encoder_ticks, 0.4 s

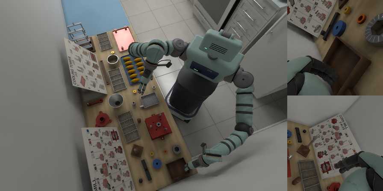R joints 106 67 -32 101 141 -150 113, 518 -217 358, 0 0 -100, 100 0 0, 81, tips 13 -10 103, 18 89 104, 3 90 105. L joints 71 46 -31 74 77 -82 13, 712 229 47, 15 20 -97, -81 59 0, 46, tips 13 -10 105, 18 -69 106, 4 -69 105. Torso joints 147. Base. Camera 805 -24 1047, -31 -23 -92, -55 83 -3
3253,2808,1683,3192,3651,340,3337,81,13,-10,103,18,89,104,3,90,105,2860,2567,1690,2894,2928,1118,2195,46,13,-10,105,18,-69,106,4,-69,105,147,0,0,2048

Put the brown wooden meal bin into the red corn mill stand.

3253,2808,1683,3193,3651,340,3337,81,13,-10,103,18,89,104,3,90,105,2843,2547,1687,2847,2904,1173,2138,47,13,-9,105,18,-69,106,4,-69,105,148,0,0,2048
